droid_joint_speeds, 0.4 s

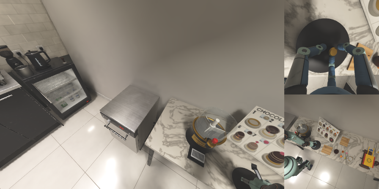R joints 28 33 131 0 -21 68, 390 -243 38, 40 -28 -87, -13 -96 25, 34, tips 0 -25 147, 23 13 147, -21 13 147. Torso joints 269. Base. Camera 44 253 744, 63 38 -68, 52 -86 0

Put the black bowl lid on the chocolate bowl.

[0.00, 0.00, 0.00, 0.00, 0.00, 0.00, 0.85, 0.000, 0.017, -0.001, -0.012, -0.004, 0.000, 0.008, -0.006, -0.001, 0.000, 0.000, 0.000, 0.000]
